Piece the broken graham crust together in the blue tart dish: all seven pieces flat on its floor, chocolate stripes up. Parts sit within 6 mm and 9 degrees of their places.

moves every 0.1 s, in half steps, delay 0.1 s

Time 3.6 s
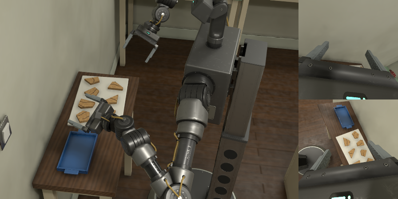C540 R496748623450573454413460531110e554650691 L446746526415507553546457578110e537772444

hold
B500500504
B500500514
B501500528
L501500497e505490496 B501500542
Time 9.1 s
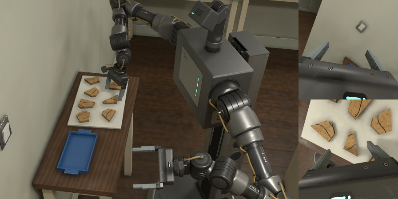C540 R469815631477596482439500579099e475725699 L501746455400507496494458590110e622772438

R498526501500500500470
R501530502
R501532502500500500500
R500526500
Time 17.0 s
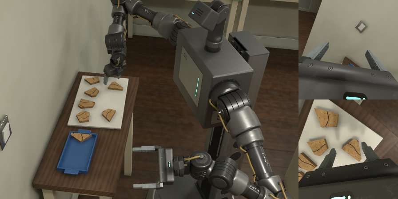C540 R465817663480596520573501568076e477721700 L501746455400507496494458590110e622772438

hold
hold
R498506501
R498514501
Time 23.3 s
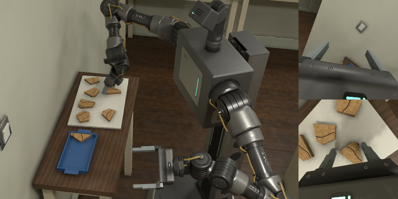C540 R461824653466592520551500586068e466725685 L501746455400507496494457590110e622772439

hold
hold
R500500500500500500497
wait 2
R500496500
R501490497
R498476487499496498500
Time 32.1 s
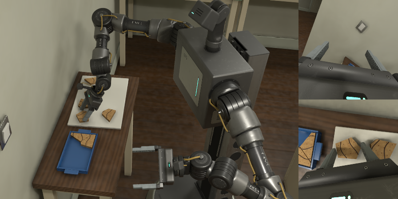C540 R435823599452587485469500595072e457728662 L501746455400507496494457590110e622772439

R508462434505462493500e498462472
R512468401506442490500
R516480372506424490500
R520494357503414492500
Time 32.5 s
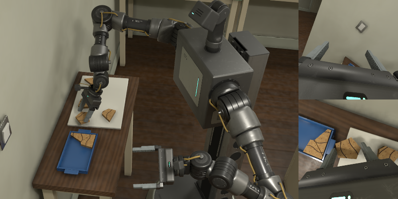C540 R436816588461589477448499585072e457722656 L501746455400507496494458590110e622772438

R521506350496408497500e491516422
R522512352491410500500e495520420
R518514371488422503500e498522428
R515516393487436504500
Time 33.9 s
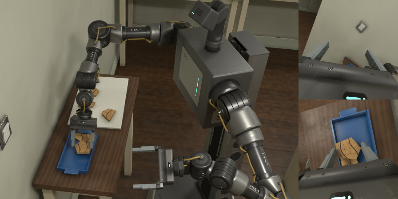C540 R443819543496587450400500508072e455728632 L501746455400507496494457590110e622772439

R500510500
R501510502
R501510502
R500510500
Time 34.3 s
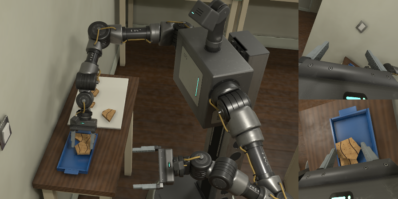C540 R443820543496587450400500508072e455729631 L501746455400507496494457590110e622772439

R500510500
R500510500
R500510500
R500508500
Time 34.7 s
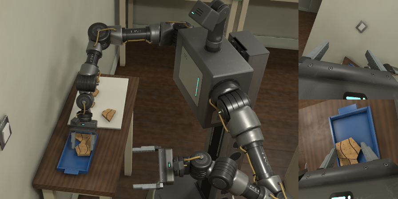C540 R443822543496587450400500508072e455731631 L501746455400507496494457590110e622772439

R500504500500500500509
hold
hold
R501500502
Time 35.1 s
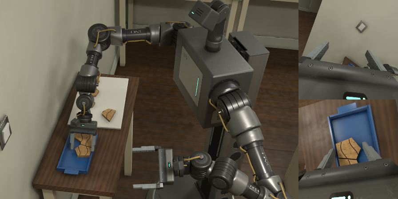C540 R442823543496587450400500508081e455732631 L501746455400507496494457590110e622772439

hold
hold
R500500500
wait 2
R500494500
R501486502500498500500
R503468512503496505500
R511456528508494512500
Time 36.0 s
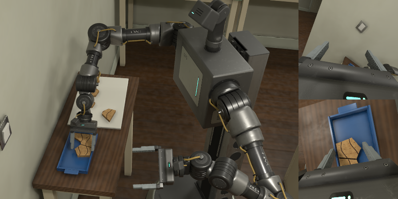C540 R443822543496587450400500508081e455731631 L501746455400507496494457590110e622772439

R525450557516486523500
R537458586522478532500
R547474611526470536500
R552490626528464535500e508442543
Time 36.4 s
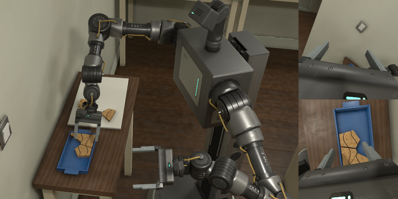C540 R447814553487590458401485498081e455720637 L501746455400507496494457590110e622772439

R556502633528460526500e505472562
R554508634527458514500e506490581
R556516633524454495500e509516605
R552520630521452479500e516524621
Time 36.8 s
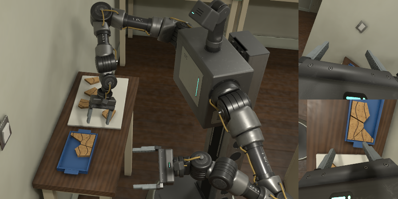C540 R458813578479593469410470469081e457713649 L501746455400507496494457590110e622772439

R547520615515454466500
R539518594508462461500
R527510560503474465500
R516506532500484473500
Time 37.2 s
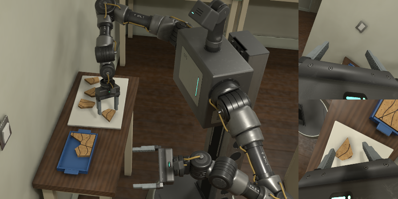C540 R467816601505597476420490441081e460717670 L501746455400507496494458590110e622772439

R505502511501492484500
R502500504501498493500
hold
hold
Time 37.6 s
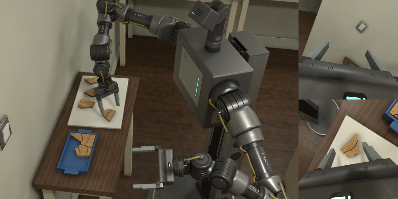C540 R469817605519596478424500435081e461718673 L501746455400507496494457590110e622772439

R500508500
R500516500
R500524500
R500528500
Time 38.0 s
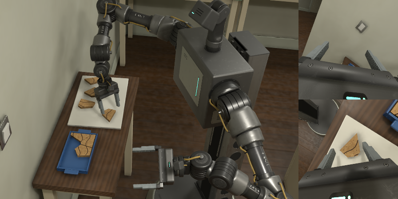C540 R469818605519596478424500435081e461719673 L501746455400507496494457590110e622772439

R501526502
R500520500
R500514500
hold
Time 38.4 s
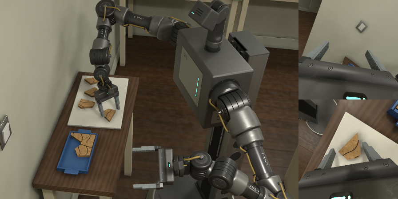C540 R469823605519596478424500436081e461722673 L501746455400507496494458590110e622772439

R500502500
R500500500
R500500500500500500484
hold
hold
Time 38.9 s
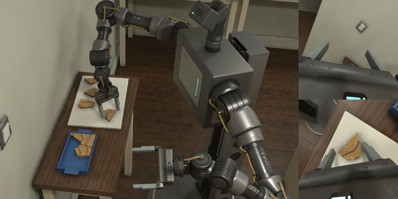C540 R469824605519596478424500436081e461723672 L501746455400507496494458590110e622772439

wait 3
R500500500500500500496
hold
hold
R500496500
R500488500500502500500
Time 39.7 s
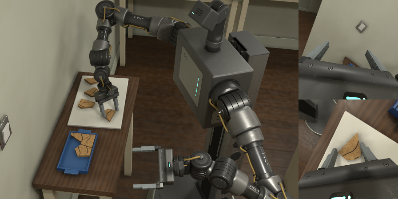C540 R469824605519596478424500436067e460723672 L501746455400507496494457590110e622772439

R496476495502508499500
R490466489506520499500
R481464474514540497500
R470468461519560498500e486470444
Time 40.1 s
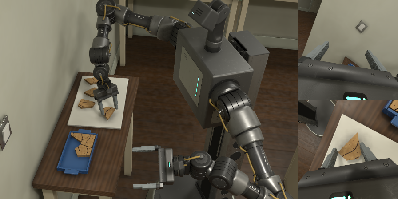C540 R467819604517596478418502443067e461721672 L501746455400507496494458590110e622772439

R460480449522578496500e482476426
R455492444523588498500
R454500442522594500500
R452500443521596503500
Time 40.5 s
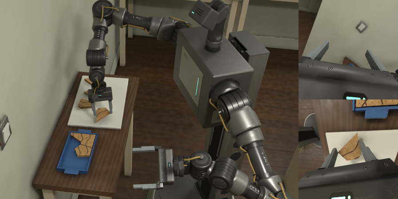C540 R459816594510599486401509494067e457716659 L501746455400507496494457590110e622772439

R452500443519598506500
R453498440517598507500
R453500440514598511500e499506411
R453500440512598512500e504508407
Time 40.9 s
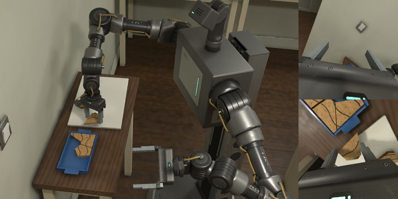C540 R450816582501600495419503558067e456718642 L501746455400507496494457590110e622772439

R453500440510598515500e508510407
R453500440506598517500
R452502443505596520500e517516407
R452506443502596521500e525514399
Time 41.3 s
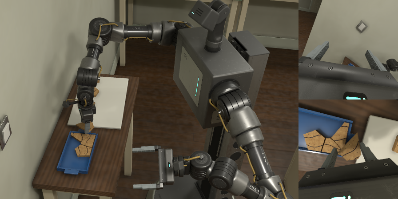C540 R441816570491599505473493596067e457720623 L501746455400507496493457590110e622772439

R452510441501596524500e531516398
R455514444499592525500e537520398
R460514450496580524500e541528407
R467510458495566522500
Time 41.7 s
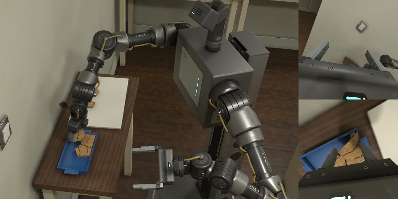C540 R432818559482597514537494593067e463724603 L501746455400507496493457590110e622772439

R477508476496542515500
R488504488498522510500
R494502496500508504500
hold
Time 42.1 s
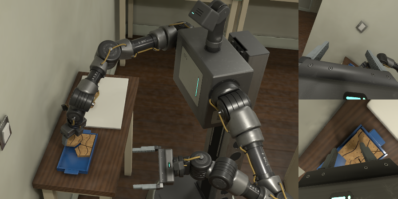C540 R428819554477596518561500579067e468729592 L501746455400507496494457590110e622772439

hold
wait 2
R500502500
R500506500
R500510500
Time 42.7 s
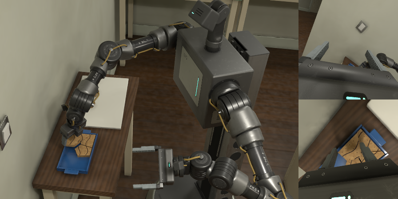C540 R428820554477596518561500579067e469729591 L501746455400507496494457590110e622772439

R500512500
R500512500
R500512500
R501512502
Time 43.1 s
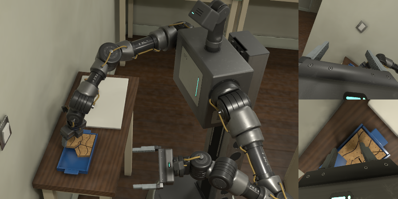C540 R428822554477596518561500579067e469731591 L501746455400507496494457590110e622772439

R501510502
R499506503
R498504501500500500510
R500502500500500500509
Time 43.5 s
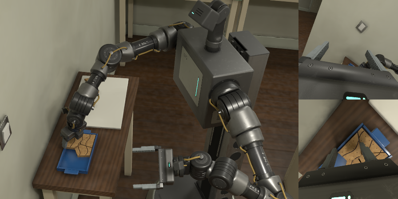C540 R428824554477596518561500579067e469732591 L501746455400507496494457590110e622772439

hold
hold
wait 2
R500492500
R499484503500500500497
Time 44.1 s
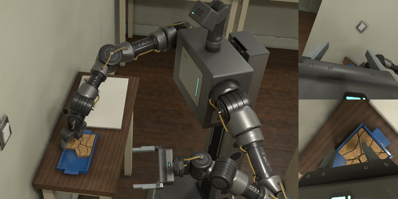C540 R428824554477596518561500579076e469733590 L501746455400507496494457590110e622772439

R502466513494496501500
R503454530490488503500
R506450555485474505500e440452633
R509458578482462509500
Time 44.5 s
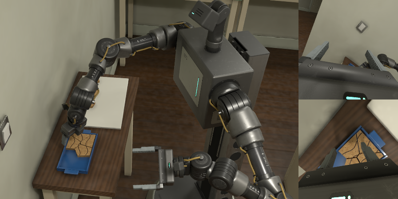C540 R428818556475596514558503581073e465727598 L501747455400507496494457590110e622772439

R511470601482454513500
R516484621485446519500
R522496632494442519500
R523500635504442518500
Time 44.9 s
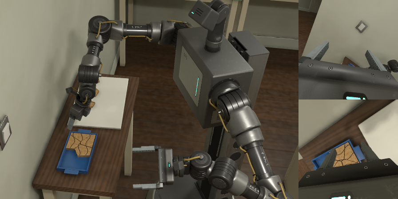C540 R430812575465593494531517594073e456720633 L501746455400507496494457590110e622772439

R520500633516446515500e519488644
R518500634524448513500e528486631
R518504634526446507500e538496633
R519508635524446504500e549504638
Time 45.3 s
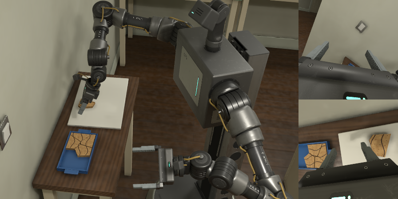C540 R434812602458590487491511599073e458718664 L501746455400507496494458590110e622772439

R519512635519446502500
R520516633512444503500
R516518621504448503500e612550662
R514516602496454502500
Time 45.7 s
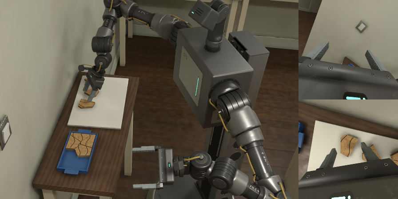C540 R438814628461591484455497589073e471721694 L501746455400507496494457590110e622772439

R509510573492466502500
R505506542492478502500
hold
R499500503498498501500
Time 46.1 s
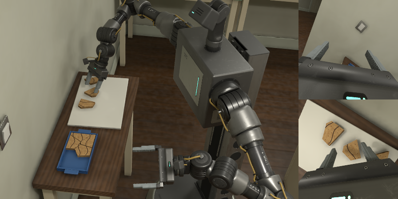C540 R440816644466589471435499576073e489728714 L501746455400507496494458590110e622772439

hold
hold
hold
R502508499
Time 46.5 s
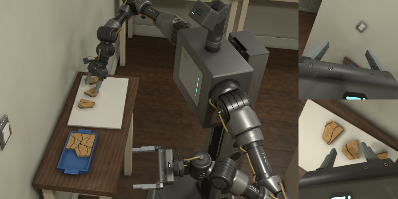C540 R440816644466589470434500575073e491728715 L501746455400507496494457590110e622772439

R502516499
R502524499
R500528500
R500526500
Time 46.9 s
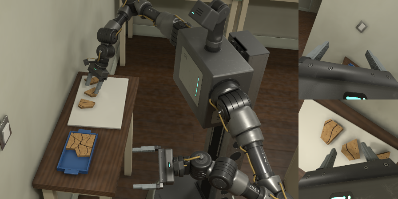C540 R440819644466589470434500575073e490729714 L501746455400507496494457590110e622772439

R500522500
R500514500
hold
R500502500
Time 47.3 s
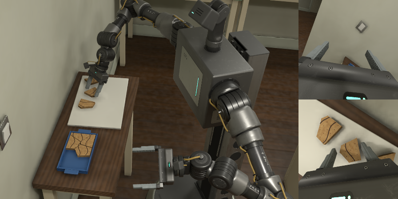C540 R440824644466589470434500575073e489731713 L501746455400507496494458590110e622772439

hold
R500500500500500500483
hold
hold
hold
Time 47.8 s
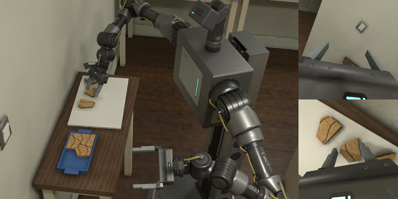C540 R440824644466589470434500575059e489731713 L501746455400507496494458590110e622772439

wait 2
R500496500
R499488498
R499476489500498500500
R498466472500494500500
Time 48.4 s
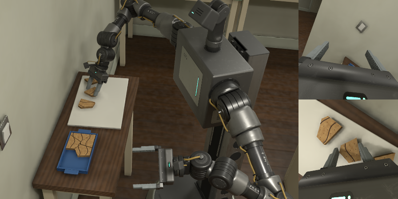C540 R440822644466589470434500575058e489731714 L501746455400507496494458590110e622772439

R496464437501488497500
R491468404503480496500e432472433
R487480377504476498500
R486492365504472498500
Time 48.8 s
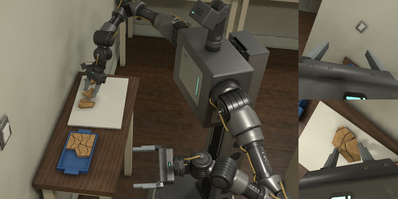C540 R439816630470590468427500569058e482727707 L501746455400507496494458590110e622772439

R489498359502472499500
R489498359502472499500e427492377
R488498357500472500500e437494375
R487498358499472498500e447498372
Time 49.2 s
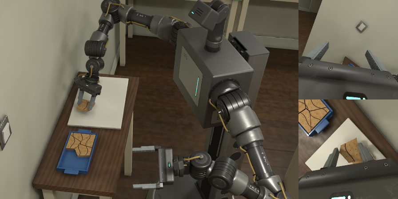C540 R436815602477591464415500553058e466725685 L501746455400507496494458590110e622772439

R487500358499472498500e459504378
R487500359498470501500e468502373
R487502359498470501500
R488504361498472501500
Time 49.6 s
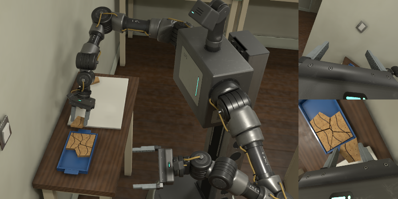C540 R434816574485591460406500535058e457725659 L501746455400507496493457590110e622772439

R487506358496472502500
R487512364496474502500
R488514379496476502500
R492512402496480502500
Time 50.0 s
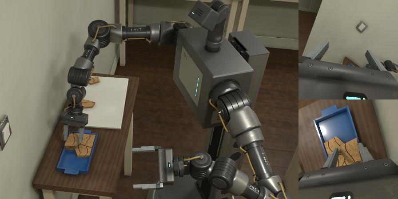C540 R431818546493590457401501517058e455728633 L501746455400507496493457590110e622772439

R495508438496488502500
R496504469496494502500
hold
R499500498
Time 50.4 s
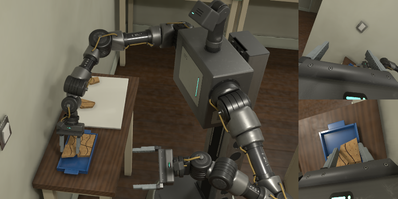C540 R430819535496589455400500509058e458732619 L501746455400507496494457590110e622772439

hold
hold
hold
hold
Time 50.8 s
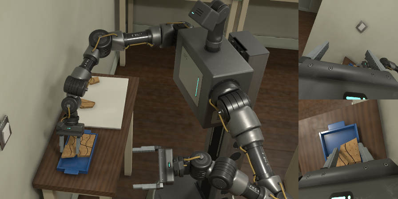C540 R430819534496589454400500509058e458732618 L501746455400507496494457590110e622772439

R499502503
R501506502
R500510500
R500512500
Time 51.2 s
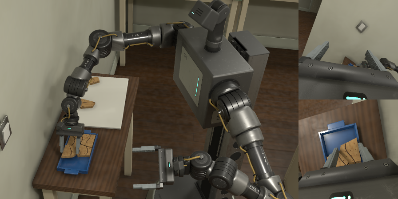C540 R430820535496589454400500509058e458732618 L501746455400507496494457590110e622772439

R500512500
R500512500
R500510500
R500510500
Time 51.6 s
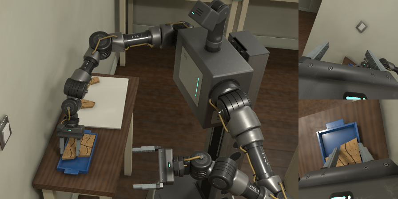C540 R430822534496589454400500509058e458734618 L501746455400507496494457590110e622772439

R501508502
R501504502501500502509
hold
R500500500
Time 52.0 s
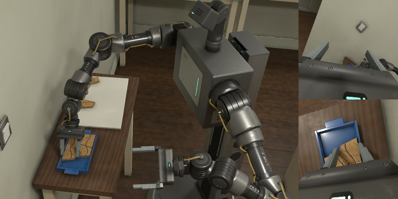C540 R430824535495589455400500509064e458735618 L501746455400507496494457590110e622772439

hold
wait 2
R500494500
R499484503502500499514
R500466513502506499500
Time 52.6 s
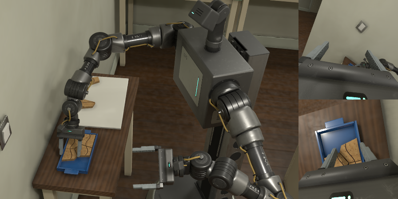C540 R430823535495589455400499509067e458735618 L501746455400507496494457590110e622772439

R501454530504514498500
R504450563508530498500
R506456595512544497500
R506472624513556498500e490462589
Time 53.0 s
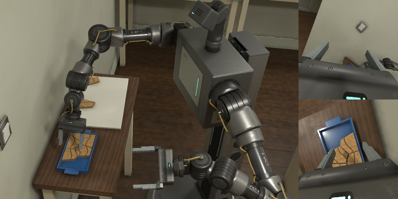C540 R430815543490591459403500523081e456729624 L501746455400507496494457590110e622772439

R506488637511564499500e494474594
R509500647507568501500e499484598
R509502647504568503500e504490600
R509500647500568504500e509492598
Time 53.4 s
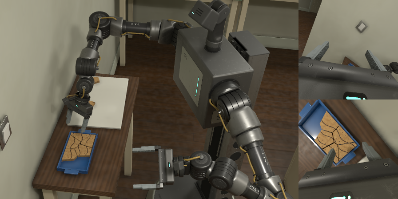C540 R432812570475593472421497562081e455723643 L501746455400507496494457590110e622772439

R507500648497568504500e514494598
R507502648494566501500
R507502648495566498500
R510504649496566495500
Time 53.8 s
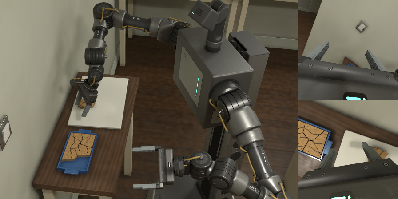C540 R433812599463591484457499590081e458722663 L501746455400507496494457590110e622772439

R508500645495566494500
R509500647496568491500e537496586
R508502645498568492500e542490582
R506504646501568493500e543492575
